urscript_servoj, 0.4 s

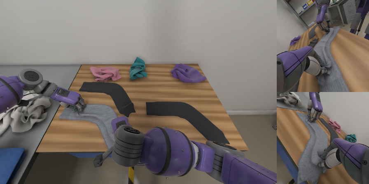R joints 55 15 -75 126 0 -97 58, 331 76 822, 0 0 -100, 93 37 0, 0, tips 14 39 126, 23 52 126, 4 52 126, -13 49 122. L joints 78 65 -69 83 115 -67 -86, 454 306 821, 0 0 -100, -1 100 0, 0, tips 17 -43 124, 18 -59 126, 2 -50 125, -13 -49 122. Torso joints 426. Base. Head 0 50. Camera 165 0 1303, 64 0 -77, 0 -100 0
servoj([0.9559, 0.2698, -1.3172, 2.1968, 0.0046, -1.6914, 1.0170]) # right
rq_move(255) # right
set_thumb([0.014, 0.039, 0.126]) # right
set_index([0.023, 0.052, 0.126]) # right
set_middle([0.004, 0.052, 0.126]) # right
set_ring([-0.013, 0.049, 0.122]) # right
servoj([1.3696, 1.1343, -1.2077, 1.4436, 2.0094, -1.1695, -1.4996]) # left
rq_move(255) # left
set_thumb([0.017, -0.043, 0.124]) # left
set_index([0.018, -0.059, 0.126]) # left
set_middle([0.002, -0.050, 0.125]) # left
set_ring([-0.013, -0.049, 0.122]) # left
set_torso([0.426])
set_base([0.000, 0.000, 0.0000])
set_head([-0.0010, 0.8714])

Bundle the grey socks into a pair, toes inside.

servoj([0.9458, 0.2767, -1.3249, 2.2123, -0.0068, -1.6977, 1.0212]) # right
rq_move(120) # right
set_thumb([0.016, 0.013, 0.124]) # right
set_index([0.020, 0.080, 0.125]) # right
set_middle([0.004, 0.079, 0.125]) # right
set_ring([-0.013, 0.076, 0.121]) # right
servoj([1.3657, 1.1368, -1.2032, 1.4271, 2.0156, -1.1788, -1.5176]) # left
rq_move(97) # left
set_thumb([0.015, -0.009, 0.124]) # left
set_index([0.021, -0.083, 0.126]) # left
set_middle([0.003, -0.083, 0.125]) # left
set_ring([-0.012, -0.079, 0.122]) # left
set_base([0.000, 0.000, -0.0001])
set_head([-0.0020, 0.8685])
